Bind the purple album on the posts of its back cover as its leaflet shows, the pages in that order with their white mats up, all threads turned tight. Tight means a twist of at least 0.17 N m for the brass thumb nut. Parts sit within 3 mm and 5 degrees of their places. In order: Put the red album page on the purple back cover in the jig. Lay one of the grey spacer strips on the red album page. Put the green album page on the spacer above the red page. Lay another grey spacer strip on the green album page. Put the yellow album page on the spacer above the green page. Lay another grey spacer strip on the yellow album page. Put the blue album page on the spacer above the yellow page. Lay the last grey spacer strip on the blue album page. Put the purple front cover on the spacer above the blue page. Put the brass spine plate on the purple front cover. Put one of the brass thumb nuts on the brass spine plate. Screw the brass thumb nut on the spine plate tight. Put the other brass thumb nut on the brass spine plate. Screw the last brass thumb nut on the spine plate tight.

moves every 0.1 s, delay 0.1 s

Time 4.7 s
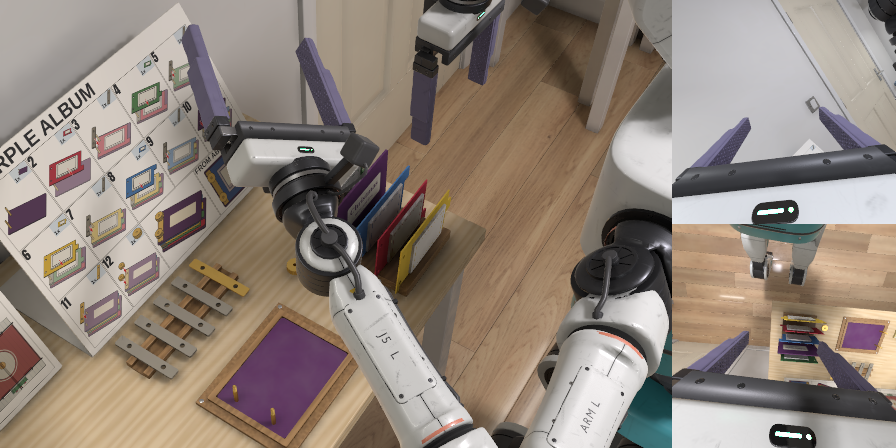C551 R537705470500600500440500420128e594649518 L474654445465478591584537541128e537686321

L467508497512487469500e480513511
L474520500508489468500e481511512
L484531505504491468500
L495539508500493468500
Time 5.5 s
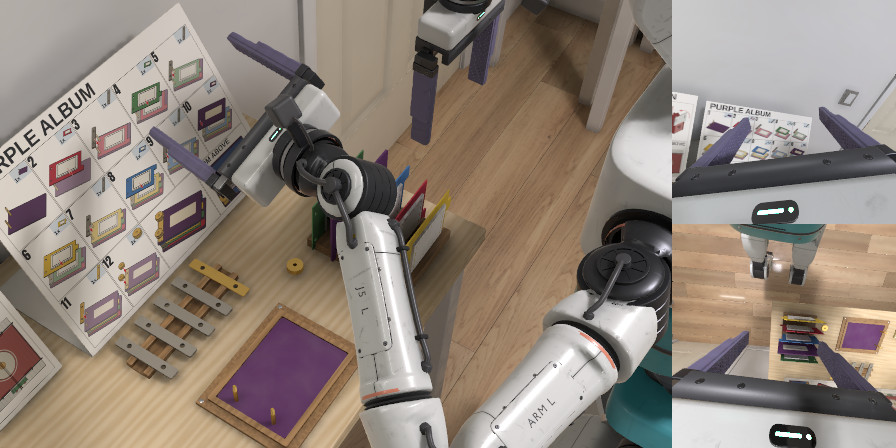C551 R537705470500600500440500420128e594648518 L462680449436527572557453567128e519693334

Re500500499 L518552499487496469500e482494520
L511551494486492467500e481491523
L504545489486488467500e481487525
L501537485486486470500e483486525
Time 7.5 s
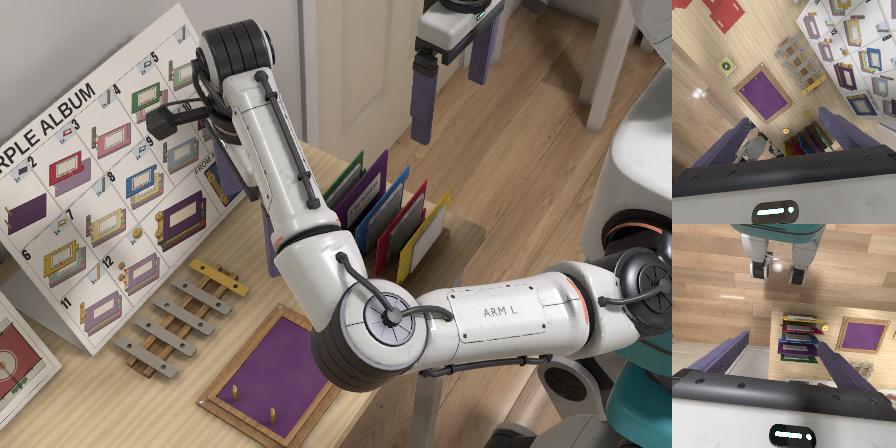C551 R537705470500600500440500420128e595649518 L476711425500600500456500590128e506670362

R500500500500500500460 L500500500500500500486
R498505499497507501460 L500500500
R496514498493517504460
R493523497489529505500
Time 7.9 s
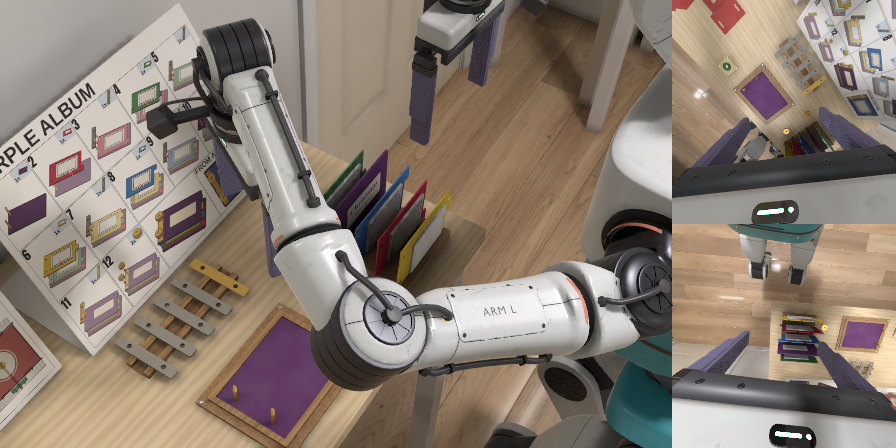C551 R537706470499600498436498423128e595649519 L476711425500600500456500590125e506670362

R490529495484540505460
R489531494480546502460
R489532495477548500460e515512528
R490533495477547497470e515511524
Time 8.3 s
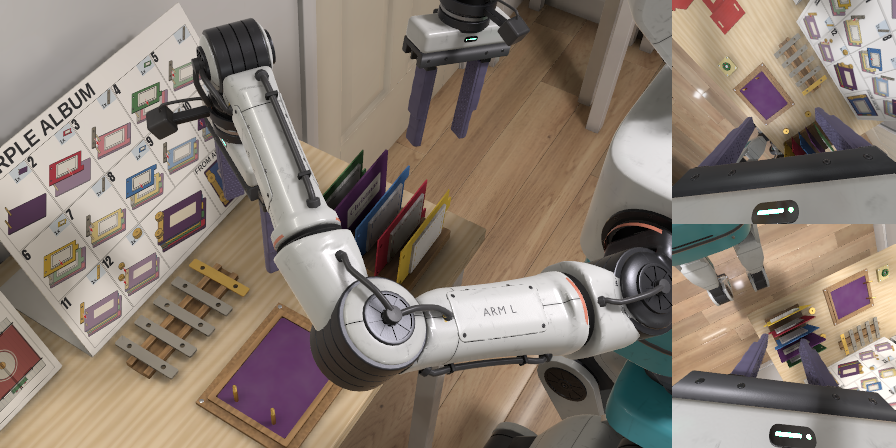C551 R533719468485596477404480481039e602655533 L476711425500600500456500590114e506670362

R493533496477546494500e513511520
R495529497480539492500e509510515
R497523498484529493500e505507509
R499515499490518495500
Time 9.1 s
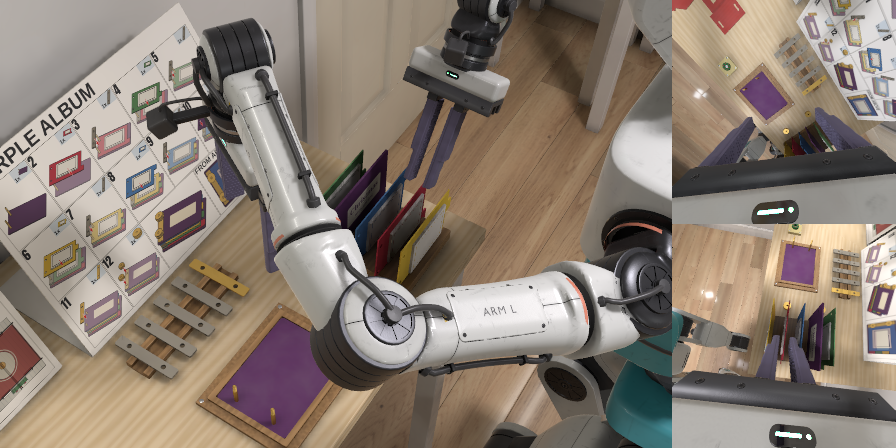C551 R530736466471587459417499556018e606659539 L476711425500600500456500590114e506670362

R498517501
R499524501501499501500
R499527501
R500525500
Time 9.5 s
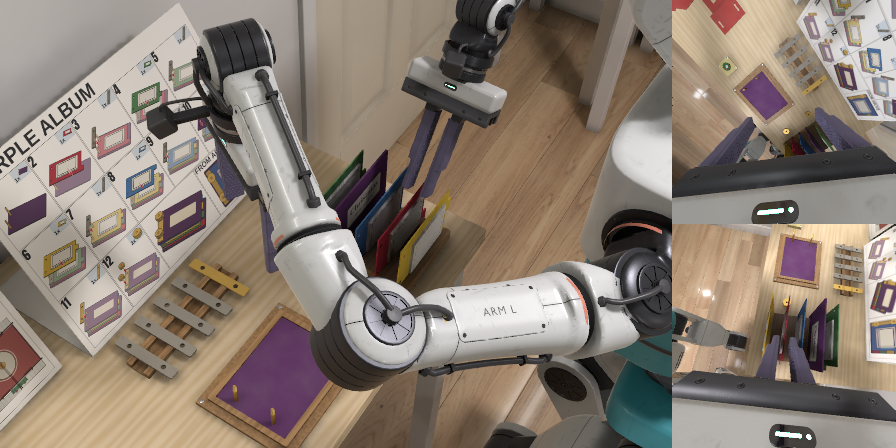C551 R529742466470587460417497555018e604661539 L476711425500600500456500590114e506670362

R500520500
R500511500
R500503500
hold
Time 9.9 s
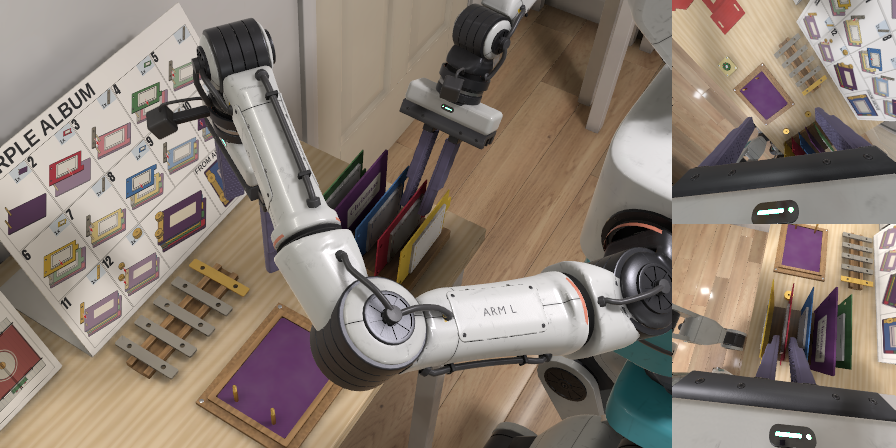C551 R529751466470587460417497555018e602664539 L476711425500600500456500590114e506670362

hold
R500500500500500500482
hold
hold
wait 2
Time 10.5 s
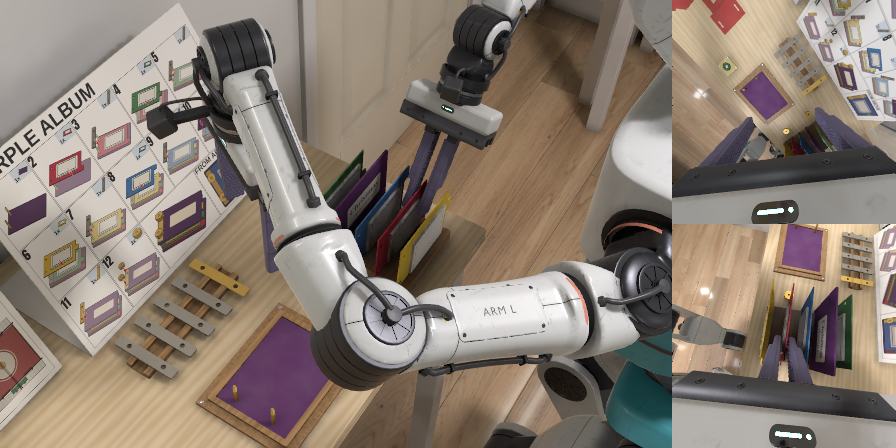C551 R529751466470587460417497555005e602664539 L476711425500600500456500590114e506670362

hold
R499498501
R500490501
R500478500
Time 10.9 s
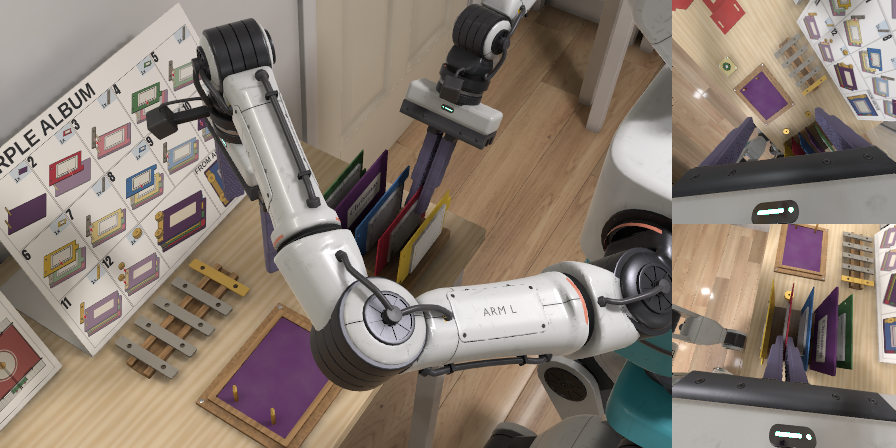C551 R529749466471587460417497555005e602664540 L476711425500600500456500590114e506670362

R500465499
R501457499
R502454499e512482498
R502456498499501499500e510484497
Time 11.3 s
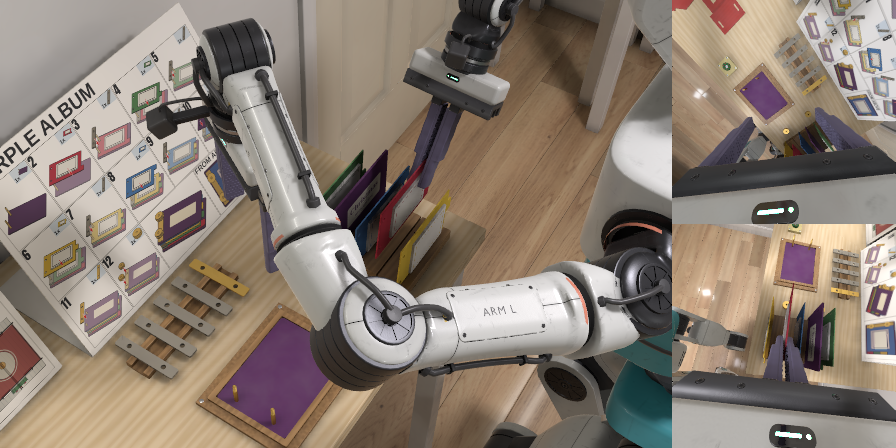C551 R529732466470587460417496555005e607657539 L476711425500600500456500590114e506670362

R502467496496502496500e504493498
R503481493493503492500
R503492491491504489500
R503498489490505487500
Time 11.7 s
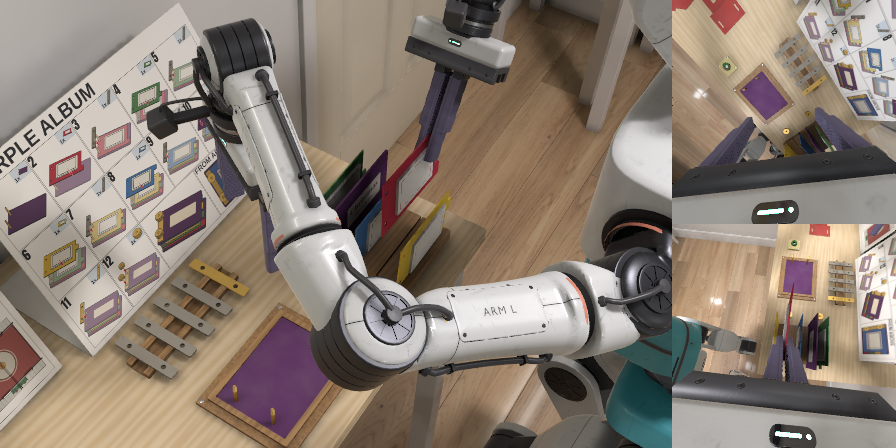C551 R530722464475586455419507558005e608656539 L476711425500600500456500590114e506670362

R503500489490505486500
R503501489490505487500
R503501489489505487500
R502500489489506487500
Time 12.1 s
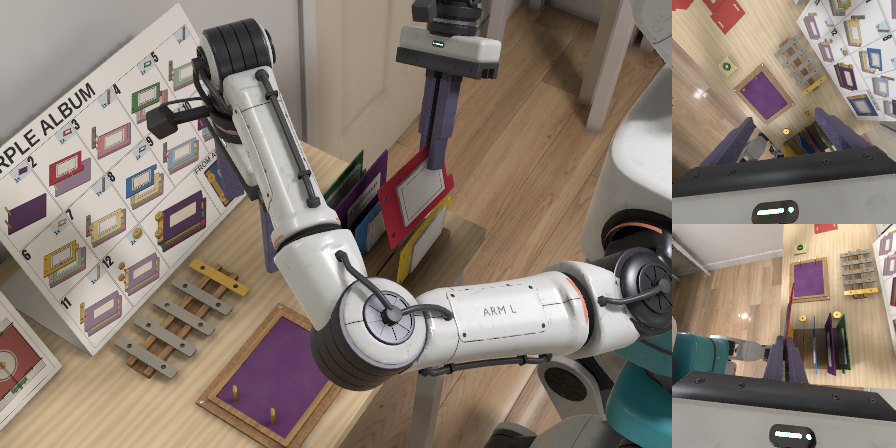C551 R532722459489581443428533561005e603661539 L476711425500600500456500590114e506670362

R500499489489506487500
R497499489488505487500
R495499489488505488500
R493499489488506489500
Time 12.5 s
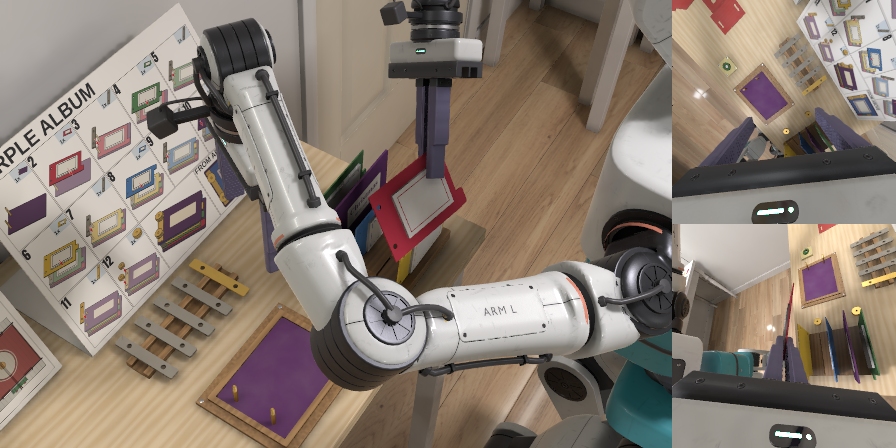C551 R531721454499571430442557558005e598669539 L476711425500600500456500590114e506670362

R492499489487506489500
R492499489487505489500
R491498490487506489500
R491497490487506489500e494517498
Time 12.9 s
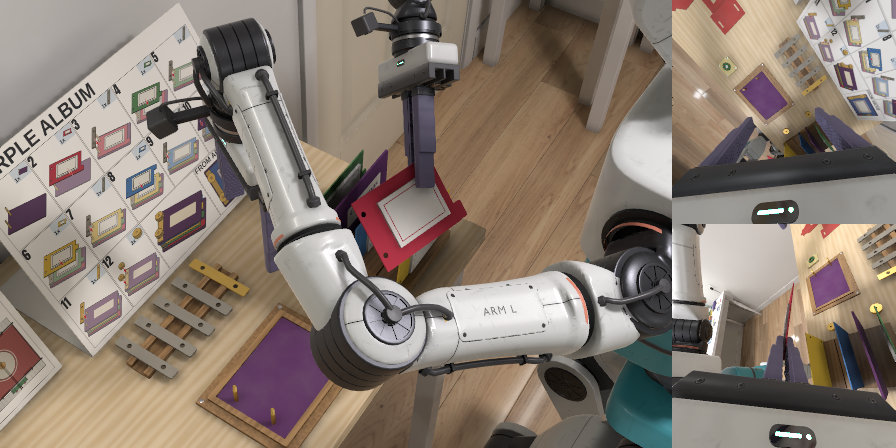C551 R527720449503554416460578548005e593681538 L476711425500600500456500590114e506670362

R489498491487506489500
R486498493487505490500
R483497496486505491500
R481497497486506491500
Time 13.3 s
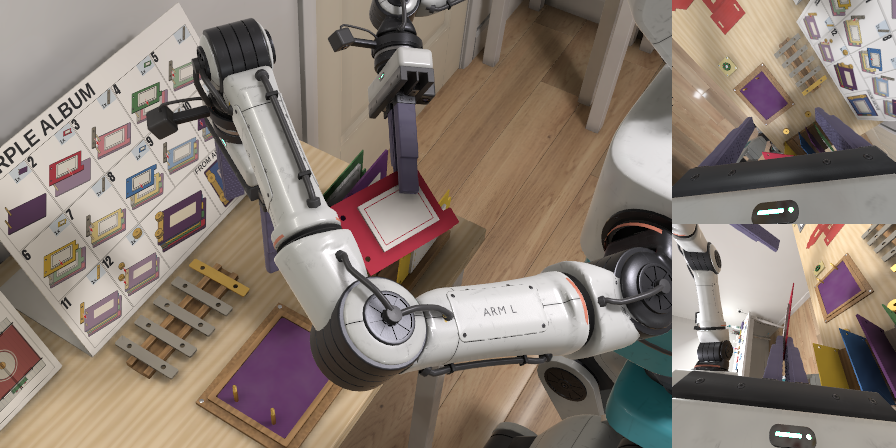C551 R522719446503537407475590535005e590687536 L476711425500600500456500590114e506670362

R480498498486506491500 L504501502
R480497498485506491500 L509502505
R480497499485506491500 L520503511
R480497499486506491500 L531505517
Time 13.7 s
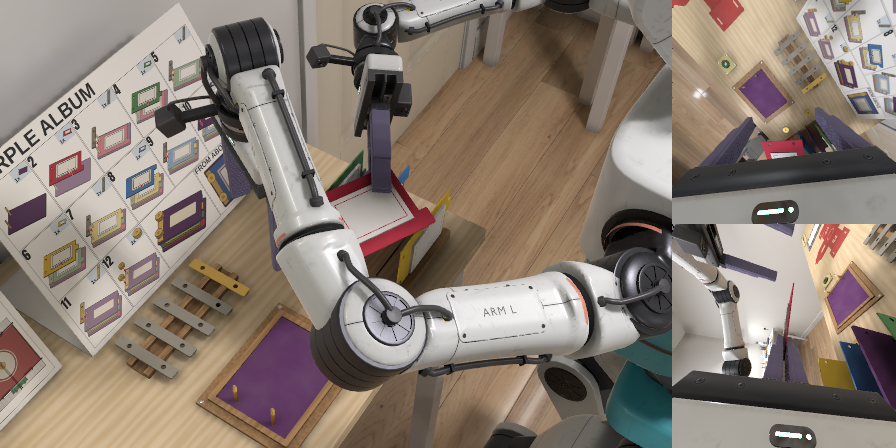C551 R512718445498512401492599513005e586702531 L480712427500600500456500590114e506670362

R484498499489505493500 L536506519
R488498499492503495500 L537506519501500500500e500496504
R493499500 L532508517e500496504
R498500500499501499500 L525511513e499498505
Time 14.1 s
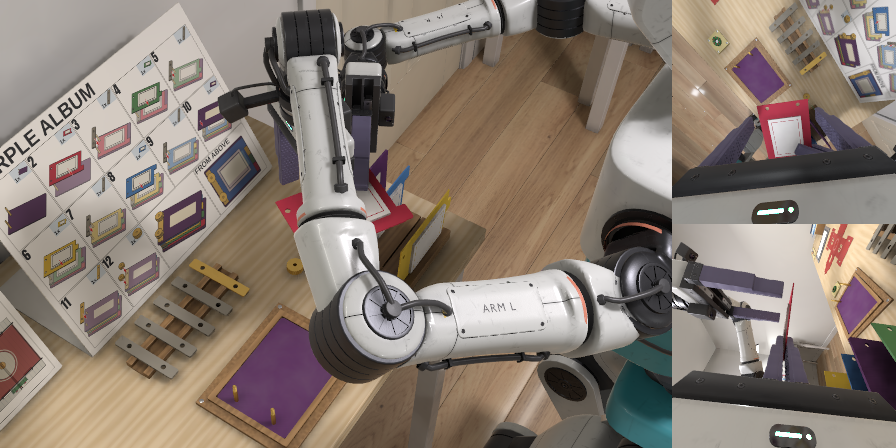C551 R507717445494500400500600500005e584707528 L494714434499600500456499590114e506669363

L515511508e499500503
L507509504
L502505501
hold
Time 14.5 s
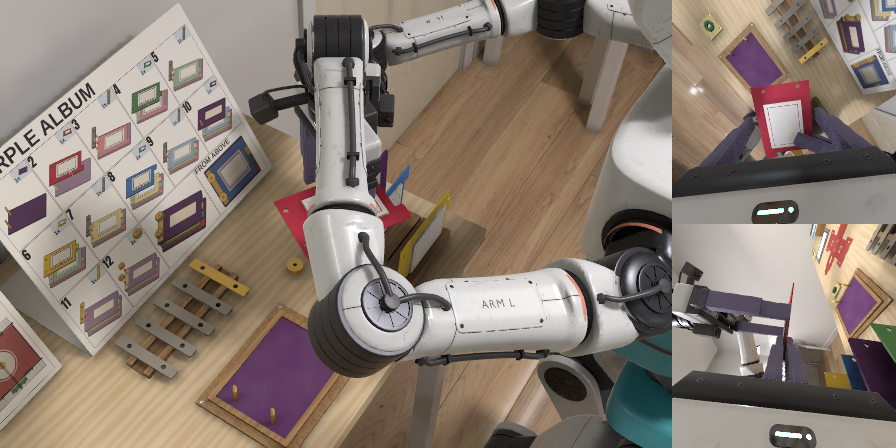C551 R507717445493500400500600500005e584707528 L500718437499600500456499590114e506669364

hold
L500500500
L500500500500500500476
L500500501501501500500
hold
L499500500501500500500
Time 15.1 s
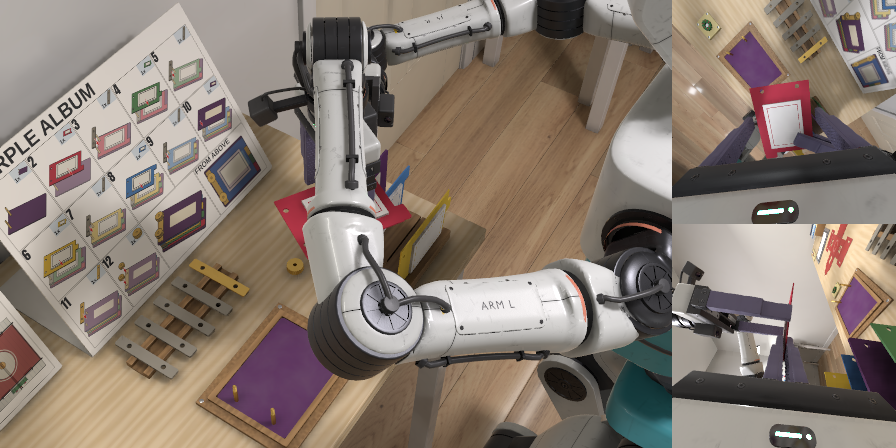C551 R507717445493500400500600500005e584707528 L500718438500600501456499590102e506669364

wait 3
R501500500
hold
hold
R501500500499499500519
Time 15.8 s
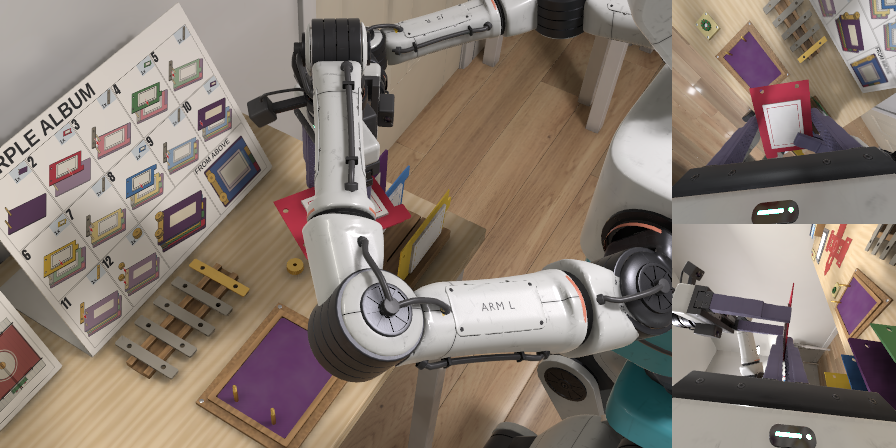C551 R507717445493501400500600500005e584707528 L500719437500600502457498590099e506669364

hold
hold
hold
hold
